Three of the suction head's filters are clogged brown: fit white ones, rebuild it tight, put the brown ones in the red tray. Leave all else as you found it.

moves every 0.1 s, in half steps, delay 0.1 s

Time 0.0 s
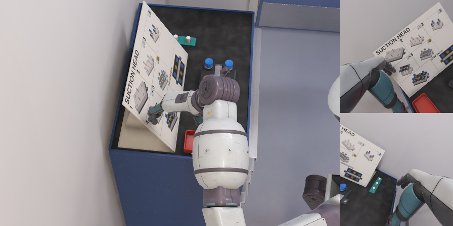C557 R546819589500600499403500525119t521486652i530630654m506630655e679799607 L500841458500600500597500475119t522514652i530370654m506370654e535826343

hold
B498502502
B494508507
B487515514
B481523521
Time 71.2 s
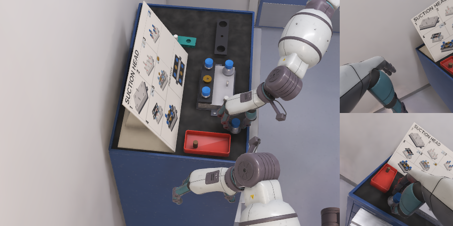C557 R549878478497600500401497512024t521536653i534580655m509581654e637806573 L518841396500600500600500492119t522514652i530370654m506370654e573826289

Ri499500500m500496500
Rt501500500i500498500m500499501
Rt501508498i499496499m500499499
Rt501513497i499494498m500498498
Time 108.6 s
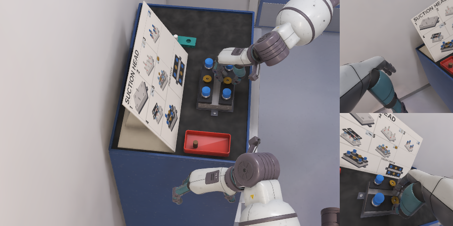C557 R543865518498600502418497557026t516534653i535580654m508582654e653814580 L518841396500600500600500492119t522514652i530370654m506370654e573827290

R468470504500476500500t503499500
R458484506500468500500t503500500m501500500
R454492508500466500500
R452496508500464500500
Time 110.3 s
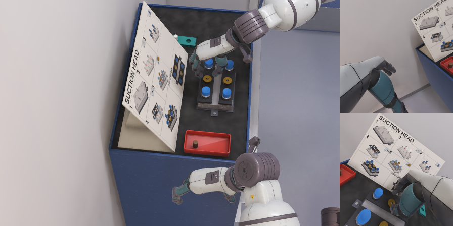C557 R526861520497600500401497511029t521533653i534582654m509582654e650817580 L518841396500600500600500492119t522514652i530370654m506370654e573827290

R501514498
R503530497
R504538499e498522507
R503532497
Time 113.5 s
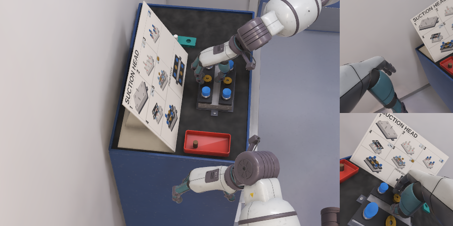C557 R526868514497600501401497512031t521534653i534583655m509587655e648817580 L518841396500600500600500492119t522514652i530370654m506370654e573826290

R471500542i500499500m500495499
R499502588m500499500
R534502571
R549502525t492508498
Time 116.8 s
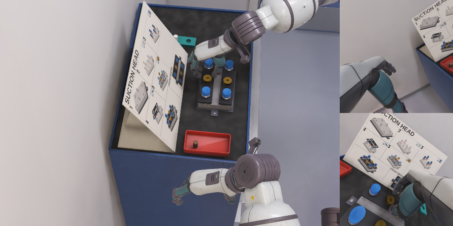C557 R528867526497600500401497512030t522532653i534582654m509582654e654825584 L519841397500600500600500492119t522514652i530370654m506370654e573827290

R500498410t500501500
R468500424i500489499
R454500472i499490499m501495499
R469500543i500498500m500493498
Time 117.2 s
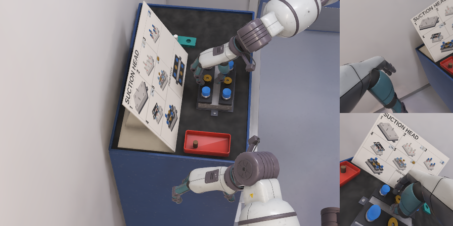C557 R526867514497600501401497512030t521534653i534583655m509585655e646816579 L518841396500600500600500493119t522514652i530370654m506370654e573826289

R499500586m500498499
R534502571i500502500m500500499
R549506525t493507499m500501500
R532502453t498502499
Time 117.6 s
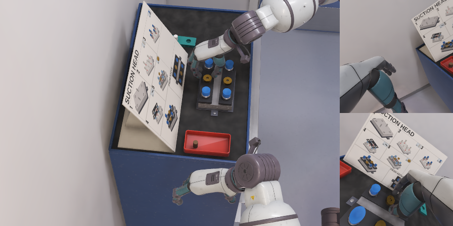C557 R528867526497600500401497512029t522532654i534582655m509582654e655825584 L518841397500600500600500492119t522514652i530370654m506370654e573826290

R500498412t500501500e463456480
R470498423t501500500i501489498
R456502472i500490498
R469500543i500498500m500493499
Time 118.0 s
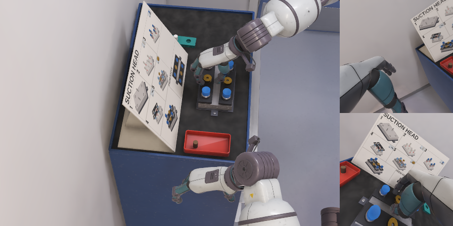C557 R526867514497600501401497512030t521533653i534583654m509585655e646816579 L518841396500600500600500493119t522514652i530370654m506370654e573826289

R499502588m500499500
R534502571i500502501
R549504523t494507499i500501500
R532502453
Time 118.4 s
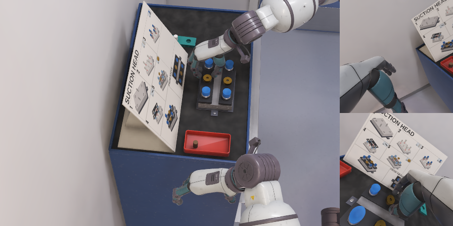C557 R527867526497600500401497512030t522532654i534582655m509583655e654825584 L518841397500600500600500492119t522514652i530370654m506370654e573827290

R500498412t500501500
R469500426i500490499e445442471
R458504471t501499500i500492499e454464479
R481504520i500498500m500495499e492506500
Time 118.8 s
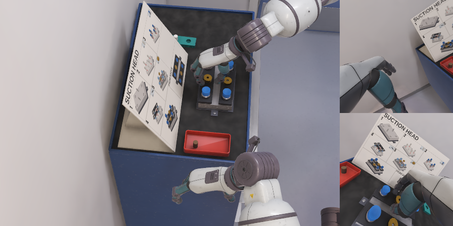C557 R527867514497600501401497512031t521534653i534584655m509587656e648817580 L518841396500600500600500492119t522514652i530370654m506370654e573826290

R513500544i500501500m500499500
R523502535i500501500
R512498513
R501500498
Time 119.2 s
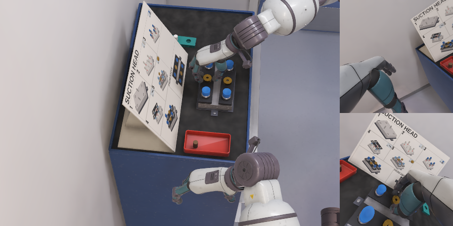C557 R527867520497600500401497512029t522533653i534583655m509583655e651821582 L519841397500600500600500492119t522514652i530370654m506370654e573826290

hold
hold
hold
R501500502
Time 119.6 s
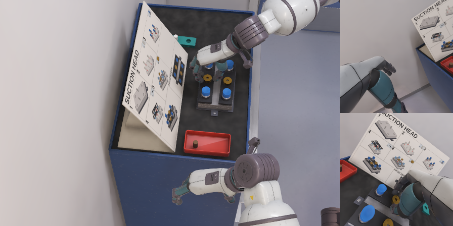C557 R527867519497600500401497511029t522533653i534583655m509583655e650820582 L518841396500600500600500492119t522514652i530370654m506370654e573827289

R498502501
R498502501
hold
hold
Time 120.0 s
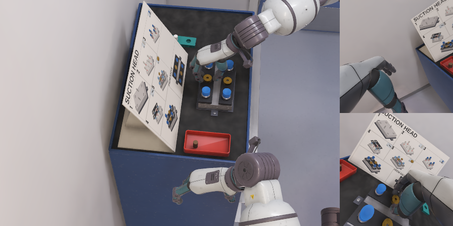C557 R526867520497600500401497512029t522533653i534583655m509583655e650821582 L518841396500600500600500492119t522514652i530370654m506370654e573827290

hold
Rt500504500i500496500m500496500
R499502498500498500500t500505500i500494500m500494500
R499502498500490500500t500505500
R500502500500482500500t500501500i500498500m500499500
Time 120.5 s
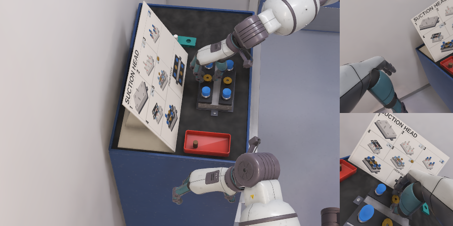C557 R526867520497600500401497510023t522536654i534580655m509579655e650821582 L518841396500600500600500492119t522514652i530370654m506370654e573827290

R502502499500478500500t501506498i499497498m500497498
R502502499500476500500t501513496i499494498m500495497
R500496500499476498500t502517495i498491497m499492496
R500492500499478498500t502515496
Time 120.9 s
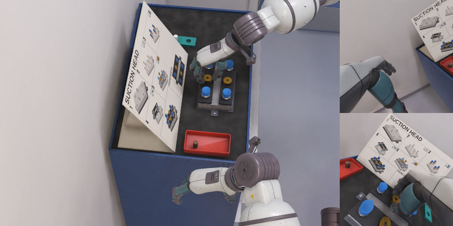C557 R526868520497600500400497494021t521538653i534580655m509579654e652823583 L518841396500600500600500492119t522514652i530370654m506370654e573827290

R500492500500486500500
Rm500493498
hold
hold
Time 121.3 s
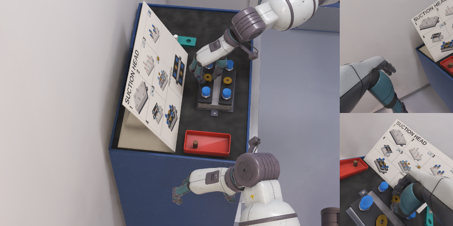C557 R526866520497600500401497486020t521538653i534579654m508578654e652824583 L518841396500600500600500492119t522514652i530370654m506370654e573827290

hold
hold
R499500498
R499500496
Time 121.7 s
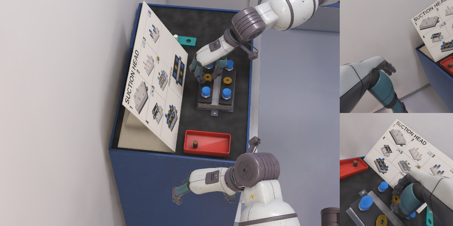C557 R526866519497600500401497486020t522538653i534579654m509578654e652824583 L518841396500600500600500492119t522514652i530370654m506370654e573827290

hold
hold
hold
R502482499
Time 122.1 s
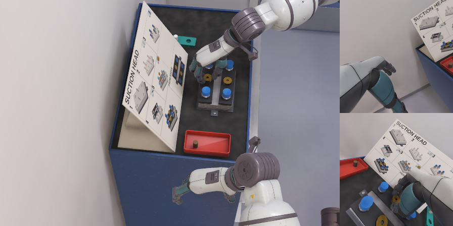C557 R526866519497600500401497486020t521538653i533579654m509578654e652824583 L518841396500600500600500492119t522514652i530370654m506370654e573827290

R501464502
R504456513
R510462533500504500500
R519472561500508500500
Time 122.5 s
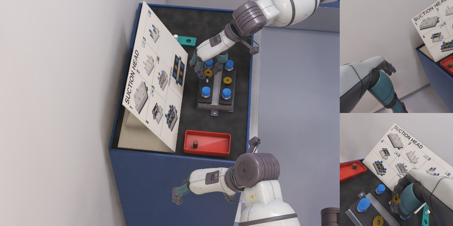C557 R527859522497600500401497487020t522538653i533579654m509578654e653823583 L518841396500600500600500492119t522514652i530370654m506370654e573827289

R524484587500510500500
R528496600499512498500
R529504604499512498500
R527518603502514499500
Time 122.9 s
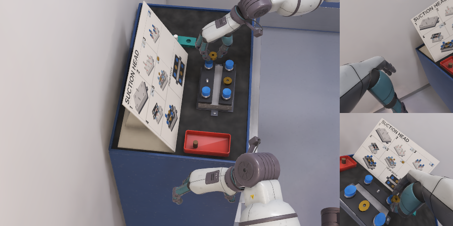C557 R533857542497600499400497495020t522538653i533579654m509578654e662834587 L518841396500600500600500492119t522514652i530370654m506370654e573827290

R526532601502514499500
R528540598502514499500
R528540598501512498500
R527538596501512498500
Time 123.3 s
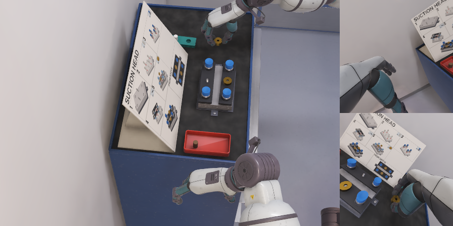C557 R538864562497600500400497504020t522538653i533579654m509578654e669850589 L518841396500600500600500492119t522514652i530370654m506370654e573827289

R525538589502512499500
R519538561502510499500
R509534535502506499500
R502520514
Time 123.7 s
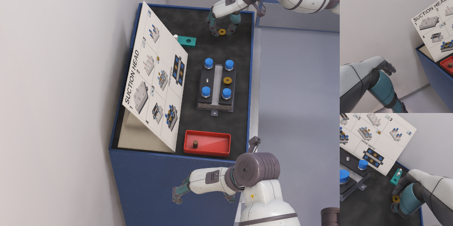C557 R542872576497600500401497511020t522538653i533579654m509578654e673862589 L518841396500600500600500492119t522514652i530370654m506370654e573827289

R501508504502502499500
hold
hold
R500514500
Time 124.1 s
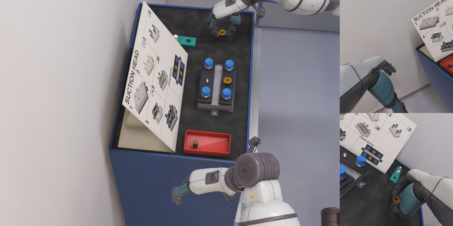C557 R542873577498600500401498512020t522538653i533579654m509578654e674862589 L518841396500600500600500492119t522514652i530370654m506370654e573827289

R501528502
R501536502e510514499
R499532502t501511497i499494498m500495498
R500522500t500504499i500498499m500498499
